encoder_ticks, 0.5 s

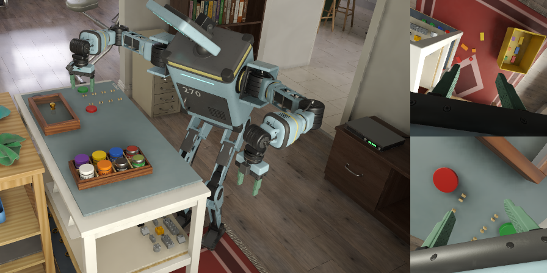R joints 126 110 -89 119 -88 95 -9, 293 -554 95, 0 1 -100, 31 -95 -1, 85. L joints 133 61 -99 85 96 -92 5, 549 435 117, 0 -1 -100, 32 95 -1, 62. Torso joints 349. Base. Camera 1720 802 1072, -76 -36 -53, -48 87 9
3479,3305,1035,3406,1043,3134,1943,85,3561,2746,918,3017,3139,1004,2104,62,349,0,0,2048

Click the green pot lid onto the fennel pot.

3466,3443,1042,3320,1027,3130,1718,85,3564,2746,919,3016,3139,1002,2104,62,347,0,0,2048
